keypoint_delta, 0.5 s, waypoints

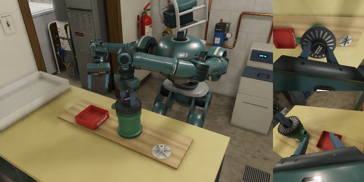R -206 542 943, 1 57 -82, -100 0 -1, 72. L -57 548 818, 0 100 -2, 72 -1 -69, 46. Base. Camera 730, -2 52 85, 100 4 0

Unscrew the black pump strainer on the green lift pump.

R500500500 L501500500503501569494498431 B500500500
